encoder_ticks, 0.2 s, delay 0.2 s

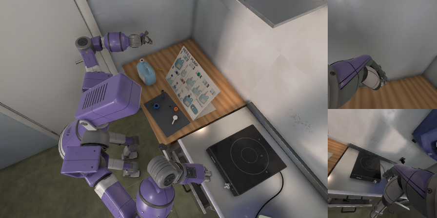R joints 114 51 -35 112 -109 115 -136, 491 -248 1157, 0 0 -100, 100 0 0, 96, tips 15 -12 123, 21 106 124, 4 106 125, -13 107 122. L joints 107 121 -78 117 46 -73 135, 314 667 1016, 59 25 -77, 42 -91 3, 0, tips 15 -43 123, 23 -52 125, 6 -51 125, -10 -43 56. Torso joints 372. Base. Camera 412 -332 1870, -2 47 -88, 100 -4 -5
3345,2630,1652,3321,807,3360,495,96,15,-12,123,21,106,124,4,106,125,-13,107,122,3261,3422,1162,3383,2577,1214,3589,0,15,-43,123,23,-52,125,6,-51,125,-10,-43,56,372,0,0,2048

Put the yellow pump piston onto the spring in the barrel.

3343,2631,1652,3321,806,3358,494,96,15,-12,123,21,106,124,4,106,125,-13,107,122,3266,3317,1181,3332,2566,1186,3575,0,15,-44,123,23,-50,125,6,-50,125,-10,-42,59,372,-15,-9,2081
